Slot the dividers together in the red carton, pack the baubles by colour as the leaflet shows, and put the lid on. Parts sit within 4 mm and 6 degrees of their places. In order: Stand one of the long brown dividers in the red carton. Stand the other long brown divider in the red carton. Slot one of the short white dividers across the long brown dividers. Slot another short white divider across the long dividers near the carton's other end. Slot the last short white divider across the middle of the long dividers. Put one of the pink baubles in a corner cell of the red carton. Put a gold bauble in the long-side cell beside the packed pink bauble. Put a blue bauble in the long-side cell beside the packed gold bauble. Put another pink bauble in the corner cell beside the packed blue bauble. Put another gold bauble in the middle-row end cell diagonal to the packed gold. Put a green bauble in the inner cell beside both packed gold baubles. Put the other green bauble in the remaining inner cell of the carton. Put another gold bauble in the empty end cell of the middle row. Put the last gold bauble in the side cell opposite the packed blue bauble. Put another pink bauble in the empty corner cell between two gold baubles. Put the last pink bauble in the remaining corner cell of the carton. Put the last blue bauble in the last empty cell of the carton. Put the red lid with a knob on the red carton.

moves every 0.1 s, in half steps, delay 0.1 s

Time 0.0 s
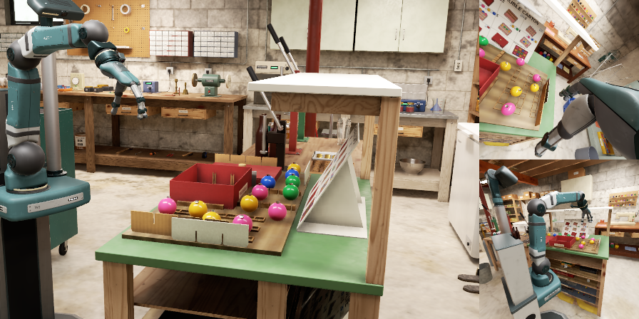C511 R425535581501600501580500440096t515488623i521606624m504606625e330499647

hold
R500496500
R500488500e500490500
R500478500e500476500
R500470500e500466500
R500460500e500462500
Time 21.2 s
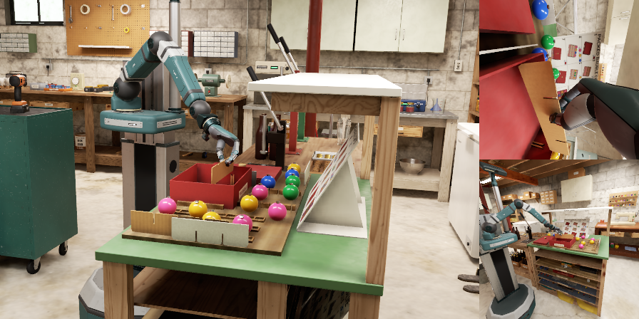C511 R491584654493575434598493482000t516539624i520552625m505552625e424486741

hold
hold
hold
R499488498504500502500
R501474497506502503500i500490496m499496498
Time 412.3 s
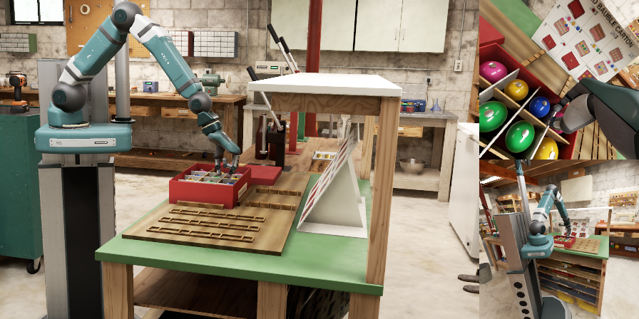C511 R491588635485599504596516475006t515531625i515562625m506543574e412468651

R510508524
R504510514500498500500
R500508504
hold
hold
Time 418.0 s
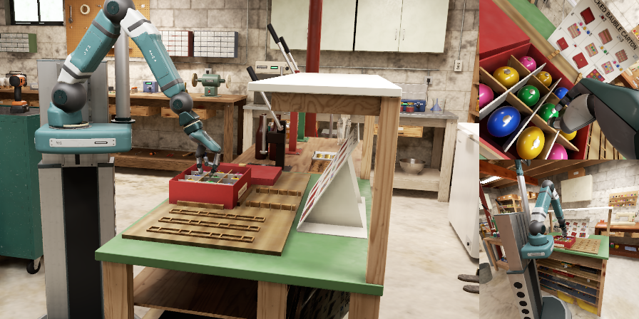C511 R476589644485599503597516479008t515531625i515564626m506543574e404461655

R547494528500492500500
R555496535500490500500
R557498538500490500500
R556500536500490500500
R546504531500492500500
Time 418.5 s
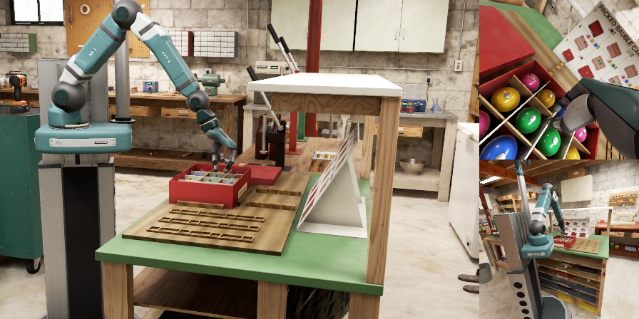C511 R491588652484599502598516488007t515531625i515562626m506543574e411466658

R535504524
R520506514501498497500
R507510508499498498500
hold
R500502500500500500500
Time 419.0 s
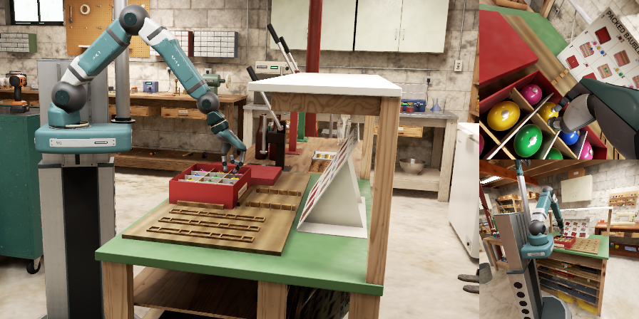C511 R496590656484599501598516491007t515531625i515562626m506543574e415469660

hold
hold
R500504500
R500506500
R500506500
R498506501
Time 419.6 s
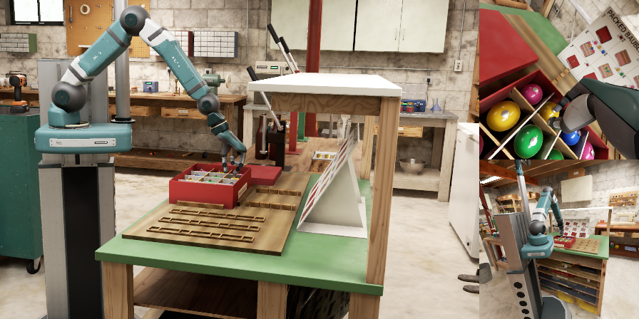C511 R496591656484599501598516491007t515531625i515562626m506543574e416470660

R498506501
hold
R499502498
hold
R500502496i500501500
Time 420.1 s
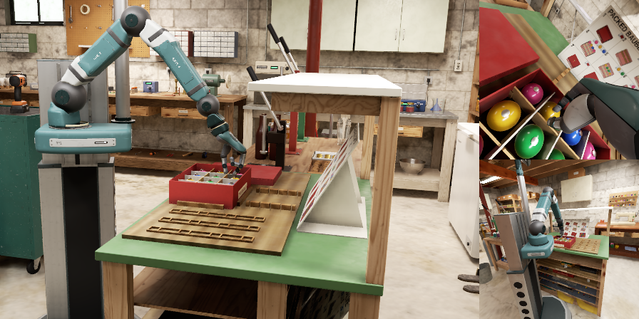C511 R496592656484599501598516491006t515531625i515561626m506543574e416470660

R499502494500502500500
R499502494i500502500
hold
R501500497i500503500
Ri499503500
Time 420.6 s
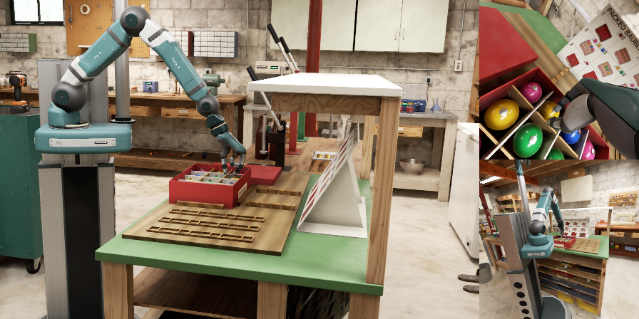C511 R495592655484599502598516490006t515531625i516561625m506543574e416470659

Ri499503500
hold
R498498501
hold
R500498500i500500501
Ri500499501
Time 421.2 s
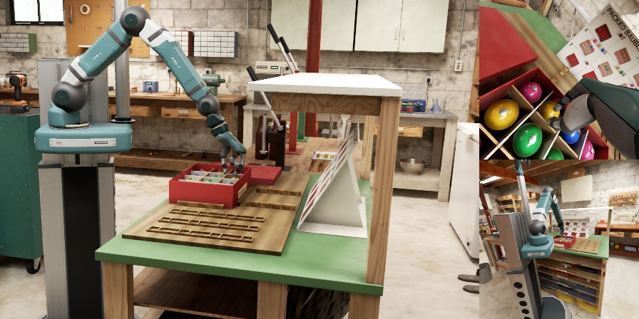C511 R495591654484599502598516490008t515531625i515564626m506543574e416470659

R500498500i500498500
R500496500
R500496500
R499494498
R499490498
R499486494500502500500
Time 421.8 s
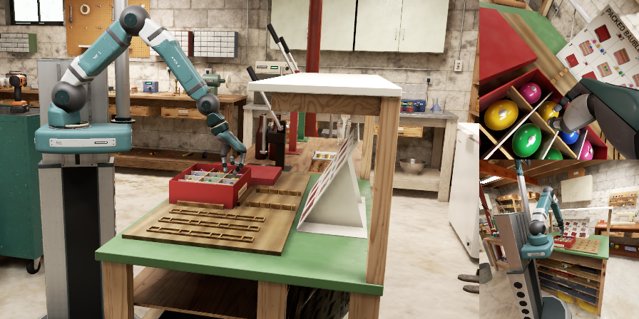C511 R495590654484599502598516490006t515531625i515562625m506543574e415469659

R497488483500504500500
R496492470500506500500
R495496456500508500500
R493498449500510500500
R492500444500512500500
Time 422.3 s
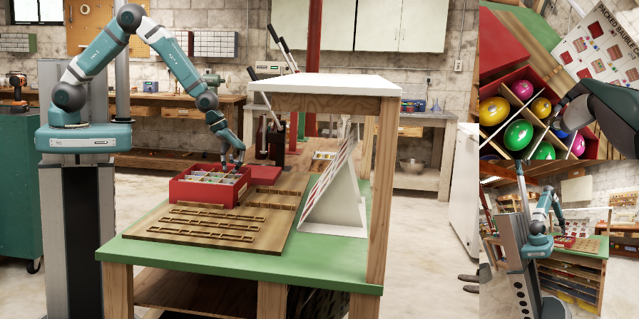C511 R495588647484599502597516484006t515531625i515562625m506543574e413468656

R492502444500512500500
R494504455500508500500
R494504466500506500500
R497506479500504500500
R498510489
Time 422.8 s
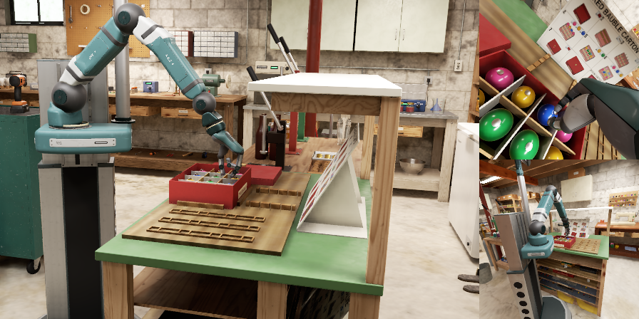C511 R493589635484599504596516476006t515531625i515562625m506543574e413469651

hold
hold
hold
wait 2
R498504497
R499508494500502500500
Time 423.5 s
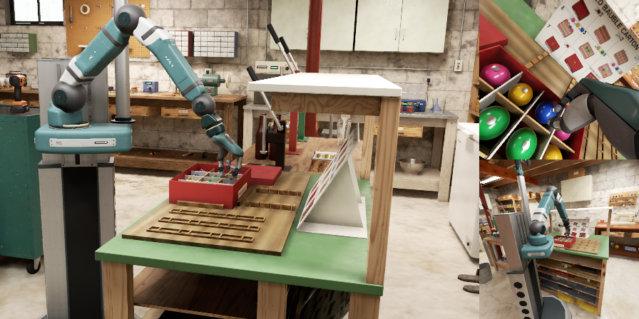C511 R493590635484599504596516476006t515531625i515562625m506543574e414470651

R500510496
hold
R500504500
hold
R498502501
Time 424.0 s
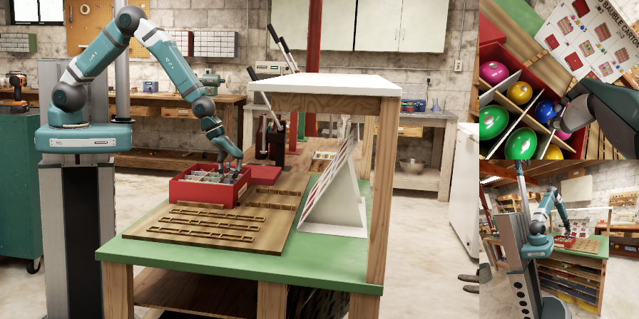C511 R493592634485599504595516475006t515531625i515561625m506543574e415471650

R498502504
R497502506500498500500i500502501
R497502506
R496502509
R494502510500498500500
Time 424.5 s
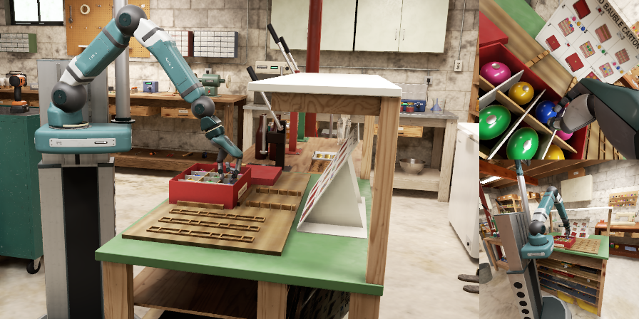C511 R493592635485599504596516476006t515531625i516561626m506543574e414470651

R494502510i499502500
R494502510501498502500
R496502509i499503500
R498502508500498500500
R499502505
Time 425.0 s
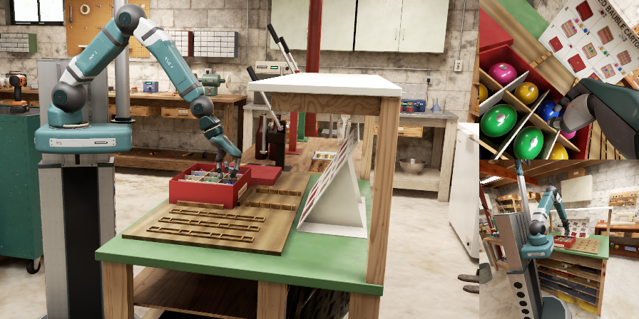C511 R492592637485599504596516477007t515531625i515562625m506543574e414469652

R498502504
hold
hold
R500500500
hold
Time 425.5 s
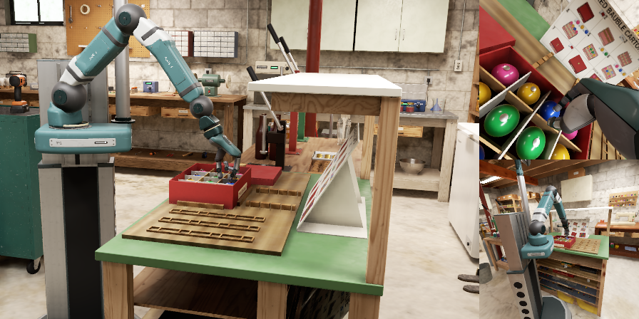C511 R491592638485599504596516478007t515531625i515562625m506543574e414469652

R500498500
hold
Ri500500501
R500498500i500499500
Ri500498500
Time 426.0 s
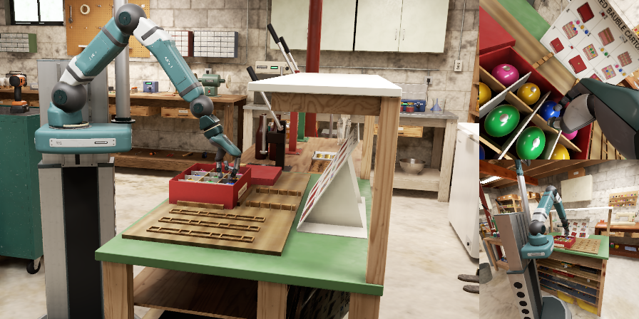C511 R491591638485599504596516478007t515531625i515564626m506543574e414469652

R500496500
hold
R500494500
R498490501
R497486506500498500500
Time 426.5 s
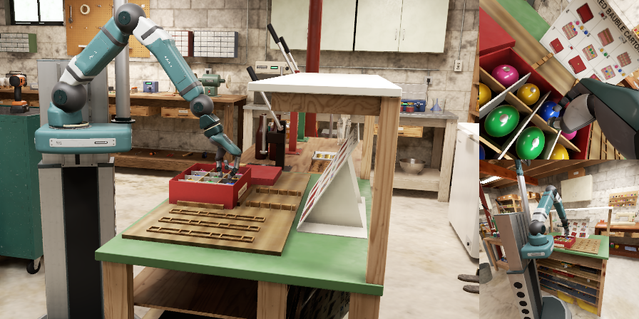C511 R491590638485599504596516478007t515531625i515562626m506543574e413468653

R493486523500496500500
R488488539500492500500
R485492560500488500500
R479496578500484500500
R479498587500482500500
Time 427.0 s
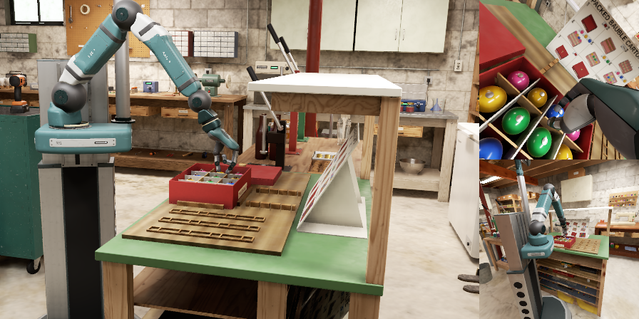C511 R488587649485599502598516485007t515531625i515562626m506543574e409465658

R479500589501482502500
R478502585501482502500
R480504577500484500500
R486506562500488500500
R490508546501492502500
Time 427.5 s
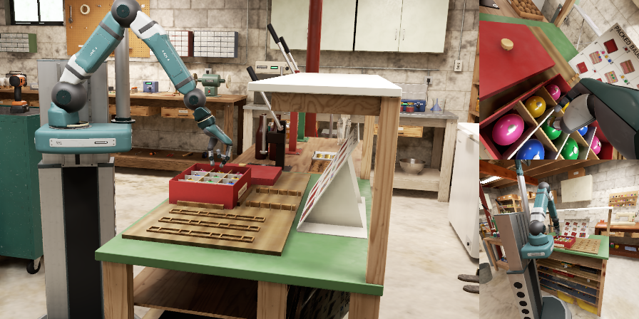C511 R483588670484599499599516501007t515531625i515562626m506543574e407463666

R495508526500494500500
R496510514
hold
hold
hold
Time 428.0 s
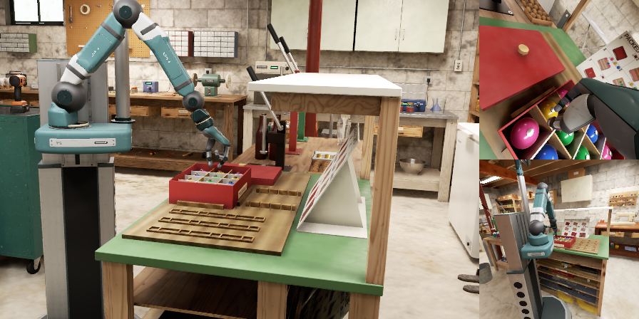C511 R482590675484599499599516505007t515531625i515562626m506543574e408463668

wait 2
R500504500
R500508500
R500508500
R500506500
R500504500
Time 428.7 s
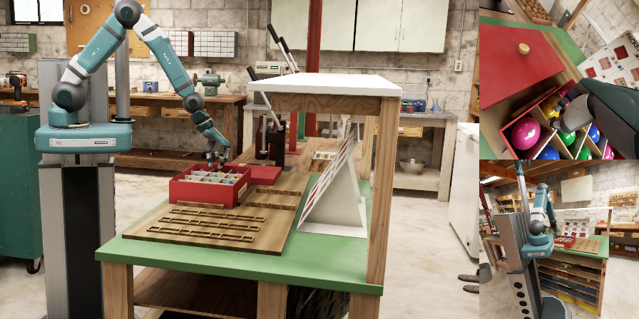C511 R482591675484599499599516505007t515531625i515562626m506543574e409464668

R500502500
R500502500
R502502499
Ri500501500
R503502498
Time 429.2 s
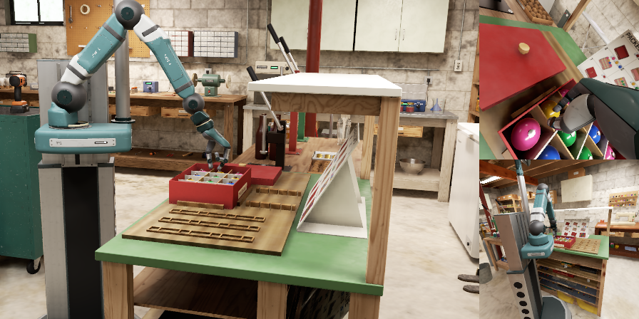C511 R482592675484599499599516505006t515531625i515561626m506543574e409464668

R503500498i500502500
R503500498
hold
Ri500502500
Ri499502500
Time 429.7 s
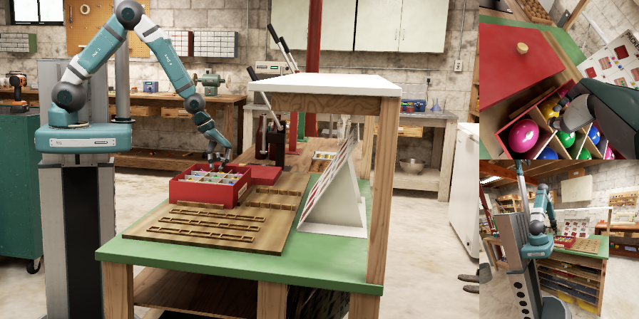C511 R483592674484599499599516505006t515531625i516562625m506543574e410465667

R500498500
hold
hold
R498498501i500499500
hold
R500498500
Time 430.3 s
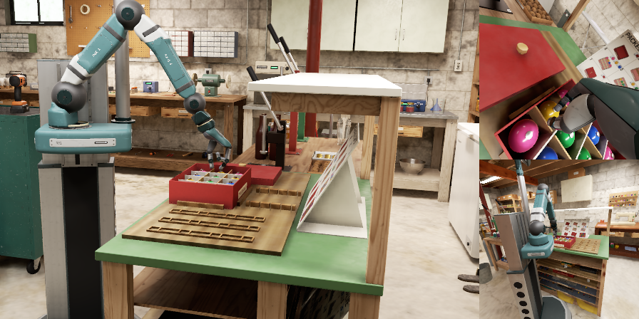C511 R483591674484599499599516505007t515531625i515563625m506543574e409464668

R500496500
R500496500
R500494500
R500486500
R500478500
